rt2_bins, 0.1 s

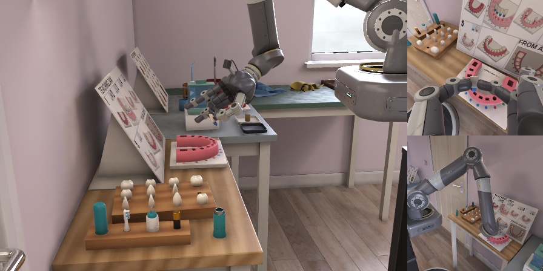R 484 -205 129, 61 51 -60, 63 -78 -3, 9, tips 0 -19 158, 30 105 172, 0 14 160, -30 101 173. Base. Camera 410 1018 435, 8 -96 -28, -100 -8 -2

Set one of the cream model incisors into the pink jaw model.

0 129 123 126 137 116 125 255 128 128 128 128 128 128 128 128 128 128 128 128 128 128 128
